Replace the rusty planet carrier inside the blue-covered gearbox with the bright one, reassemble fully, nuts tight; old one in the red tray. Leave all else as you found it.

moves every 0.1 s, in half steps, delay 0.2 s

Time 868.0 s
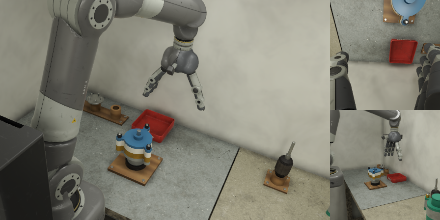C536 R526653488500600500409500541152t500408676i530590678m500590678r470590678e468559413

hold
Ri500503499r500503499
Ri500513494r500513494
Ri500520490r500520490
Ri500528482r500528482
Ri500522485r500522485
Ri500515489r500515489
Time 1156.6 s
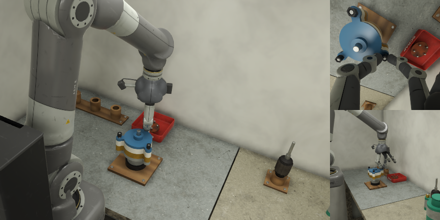C536 R506675478500600500508500600008t500482677i530626656m500514679r470626655e460557405

R500500498500598500500
R500500500500598500500t500504499m500498498
R500500500500596500500t500506499m500496497
R500500500500596500500t500508498m500495496
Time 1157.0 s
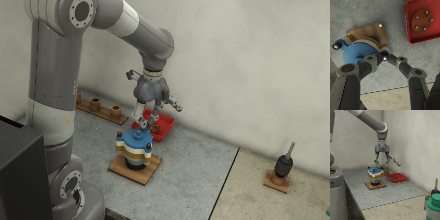C536 R506675478500600500574500568007t500483676i530626656m500514679r470626655e460557405

R500500500500598500500t500510497m500492495
R502500500500598500500t500511496m500489495
R502500500500596500500t500512495m500486495
R502500500498596500500
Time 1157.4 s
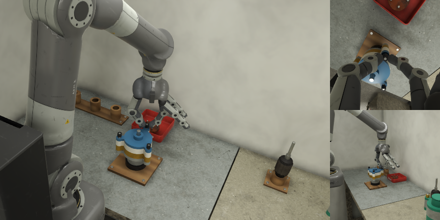C536 R506675478499600500600501500008t500484677i530626656m500516678r470626655e460557405

R502500500498598500500
R502500498500598498500t500501499m500494500
R502498498500598498500m500492500
R502500498500596500500t500502498m500489499
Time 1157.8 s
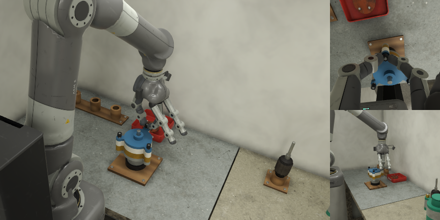C536 R506675478499600500573500432007t500485676i530626656m500516678r470626655e460557406

R500502500500596500500t500505497m500487497
R500500500500596500500t500508496m500486495
R500502502500584500500t500511495m500485493
R500502502500566500500
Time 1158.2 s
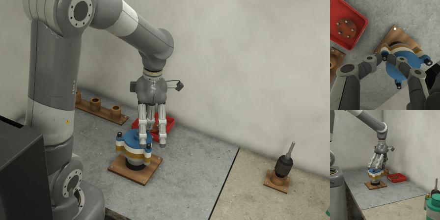C536 R506675477500600500507500400008t500482676i530626656m500514680r470626655e459557405

R500500500500540500500
Rt500504500m500498497
R500500500500502500500t500507500m500498496
Rt500509500
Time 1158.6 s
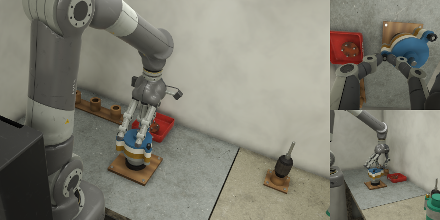C536 R506675477500600500458500409007t500483676i530626656m500514679r470626655e459557406

R500500500m500495497
Rt500503499m500497499
R498502498500496500500t500498499m500499501
R498502498500466500500t500496499m500501501
